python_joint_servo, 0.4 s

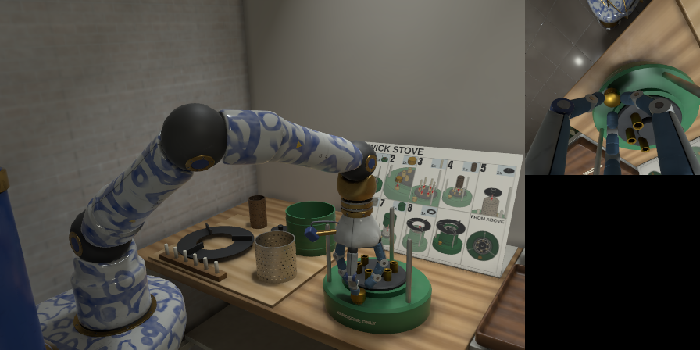R joints -77 -51 -113 95 -50 69 -28, 303 -421 97, 0 0 -100, 100 7 0, 28, tips 0 -22 147, 19 11 146, -19 11 146. Torso joints 533. Base. Camera -467 -661 559, 84 48 -27, 48 -88 -7
arm.servo_j([-1.342, -0.889, -1.975, 1.665, -0.871, 1.203, -0.491])
arm.gripper.move(0.028)
arm.move_thumb(0.000, -0.022, 0.147)
arm.move_index(0.019, 0.011, 0.146)
arm.move_middle(-0.019, 0.011, 0.146)
torso.move(0.533)
base.move(0.000, 0.000, 0.000)

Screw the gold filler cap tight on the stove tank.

arm.servo_j([-1.284, -1.018, -1.814, 1.667, -1.019, 1.312, -1.362])
